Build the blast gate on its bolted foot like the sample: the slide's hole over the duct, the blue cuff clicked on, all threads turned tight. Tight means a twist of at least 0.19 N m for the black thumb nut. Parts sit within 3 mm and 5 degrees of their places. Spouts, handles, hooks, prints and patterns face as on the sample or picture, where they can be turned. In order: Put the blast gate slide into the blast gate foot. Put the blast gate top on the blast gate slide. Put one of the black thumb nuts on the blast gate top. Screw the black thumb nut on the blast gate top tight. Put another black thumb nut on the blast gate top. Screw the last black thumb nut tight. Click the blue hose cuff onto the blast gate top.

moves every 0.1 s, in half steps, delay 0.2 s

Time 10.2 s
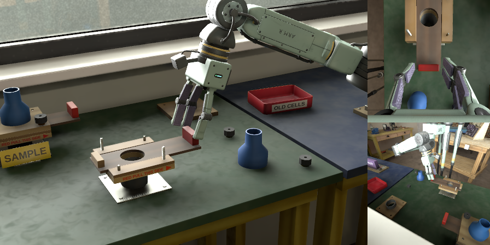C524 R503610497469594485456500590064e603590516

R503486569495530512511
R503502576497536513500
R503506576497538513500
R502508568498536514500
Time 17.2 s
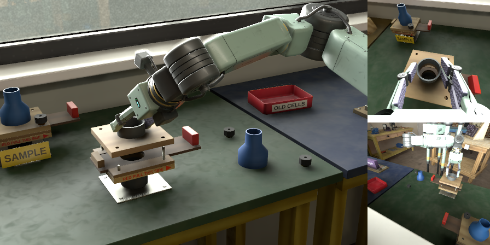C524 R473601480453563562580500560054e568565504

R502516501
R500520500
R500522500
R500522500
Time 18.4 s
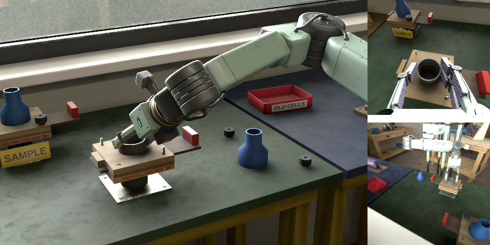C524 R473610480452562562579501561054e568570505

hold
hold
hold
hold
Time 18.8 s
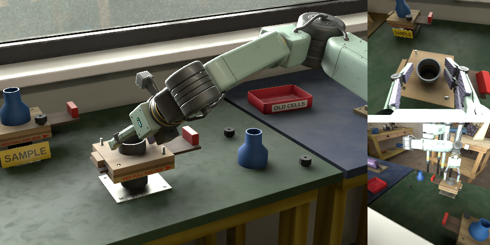C524 R473610480452562562579501561071e568570505

hold
R501490498
R504480495
R509462492498496499500
R515452497495490496500
R533460520492474491500
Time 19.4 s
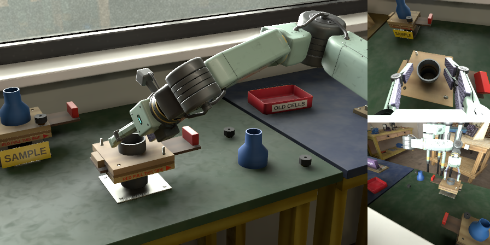C524 R474608480452562562579501561071e568569505

R550478546486458485473
R564492566483442480500
R570502574483432474500
R571510577485426471500e625560518
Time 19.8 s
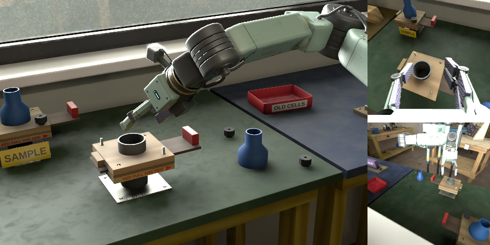C524 R481600484446569548567499575071e584568511

R566514573489426470500e578554507
R565520575493424468500e543542503
R565524575499422465500
R566528576506420466500
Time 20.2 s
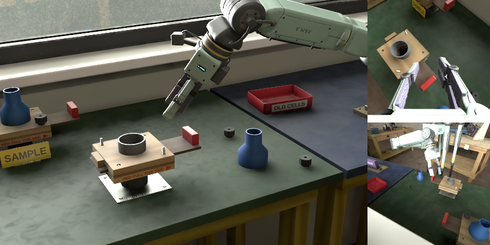C524 R496601500447584510519500598044e611580516

R568532577512420465500
R565538575516424466500
R565542575519426469500e489468498
R556542567520436477500e500466497
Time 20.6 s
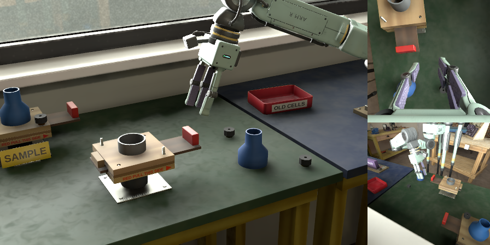C524 R511607517471595488460500592044e612582516

R547544559520444483500e510462495
R536546544517456486500e512472495
R525540529514470491500e513496498
R514532517510478495500
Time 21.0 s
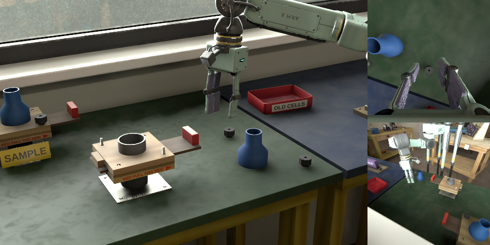C524 R523617532494600493421500561044e612575515

R505522510507488498500
R502512501504494498500
R500504500501498498500
hold
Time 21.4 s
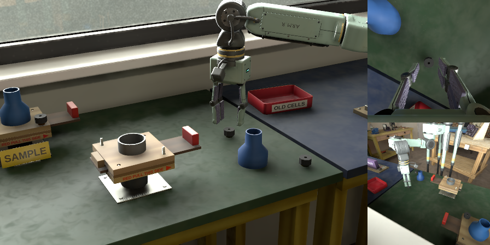C524 R527624537499600500412500547044e614576515

hold
R500512497
R500526497
R500530500500502500500
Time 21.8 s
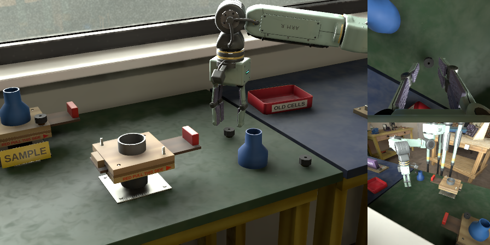C524 R527624537500600500411500546044e614576515

R500526500500502500471
R500514500
R500506500
hold
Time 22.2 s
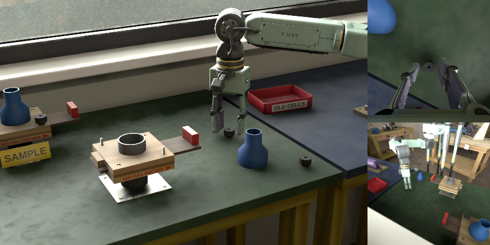C524 R527630536500600500411500547043e614578515

hold
hold
R500490500500500500490
R498478499500498500490
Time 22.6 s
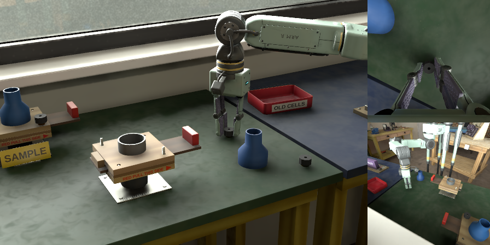C524 R527631536500600500411500547025e614579515

R487464491500490500500
R472454481500480500500
R454452468500470500500
R442454460500466500500
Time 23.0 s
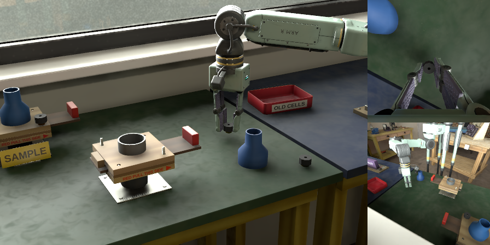C524 R526626535500600500410500544024e613577515

R437460456500462500500
R440468456500462500500
R440470459500464500500
R442472460500464500500
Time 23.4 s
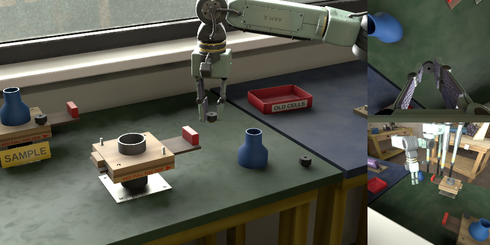C524 R514616527500600500402500520024e602572514

R443476459500462500500e448470484
R443478459500462503500e452466482
R443478461500462503500
R443480461500462500500
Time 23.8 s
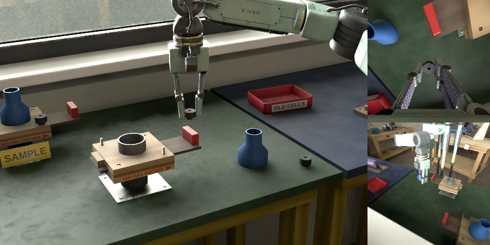C524 R501611518501600500400501491024e589567512

R442480460500462500500
R445482460500464500500
R443482459500462500500
R442484460502462501500
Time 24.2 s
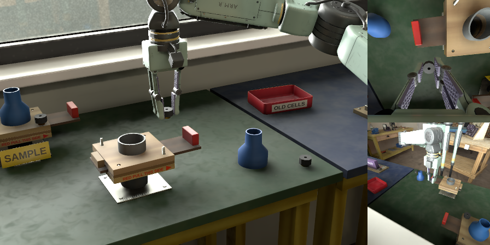C524 R488606509500600500407500463024e577564507

R439486458502462501500
R436488455500464500500
R431490451500462500500
R431494451500464503500
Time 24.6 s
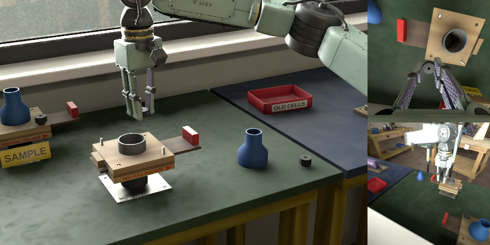C524 R475602500500600500422500438024e563563501

R437504456500468503500
R448516465502474501500
R470522479502486501500
R488520492500494500500
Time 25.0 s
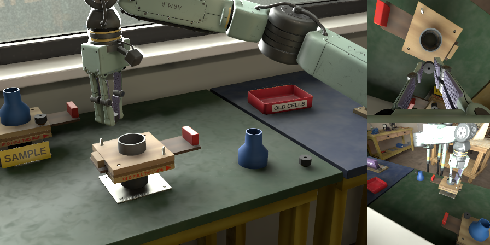C524 R461601490500600500442500419024e548563490

hold
R500504500
hold
hold
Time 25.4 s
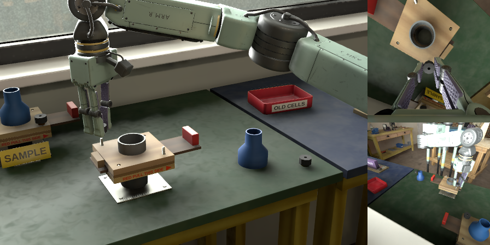C524 R457605487500600500448500415024e544565487

R503506503
R503510503
R502512501
R500514500
R500514500
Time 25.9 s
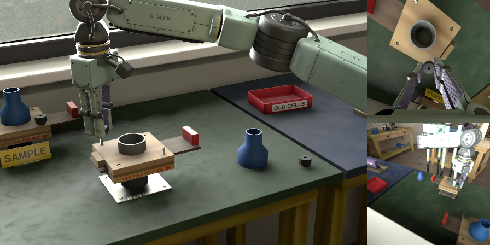C524 R457606487500600500447500415024e545565488

R502516501
R500512500
R500508500
R502504501500510500500
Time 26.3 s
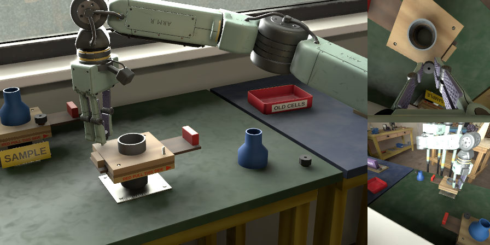C524 R457609487500600500447500415024e545567489

R502502501500526500500
R502502501500558500500
R502502501500586500500
R502502501500600500500
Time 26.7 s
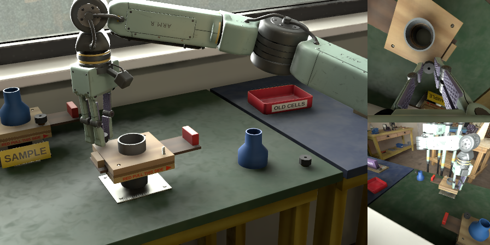C524 R457610487500600500440500420024e545567489

R502502501500602500500
R502502501500604500500
R502502501500602500500
R500502503500604500500
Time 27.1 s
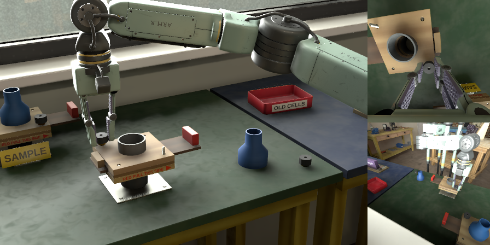C524 R457610487500600500402500478024e546566489

R500502503500604500500
R500502503500602500500
R500502503500604500500
R500502503500604500500
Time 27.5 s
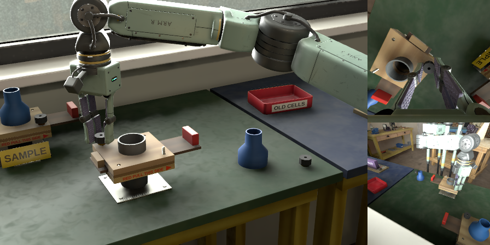C524 R457610487500600500415500553024e546565488

R500502503501602498500
R500502503501604498500
R502502504500602500500
R502502504500602500500
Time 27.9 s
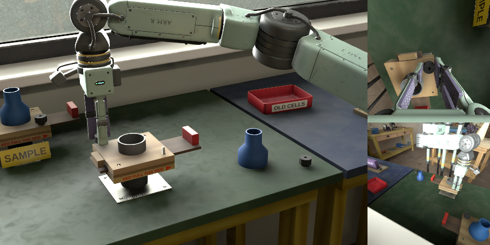C524 R456610487500600500477500597024e546564488

R502502504501602498500
R502502504501604498500
R502502504500602500500
R503502503500602500500
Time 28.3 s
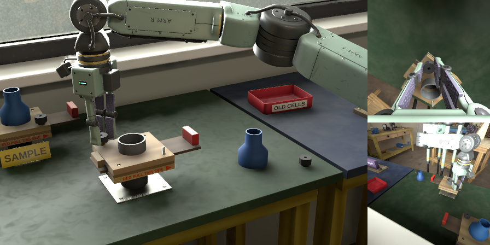C524 R456610487500600500552500586024e546562487

R503502503500604500500
R503502503500604500500
R503502503500604500500
R503502503500602500500
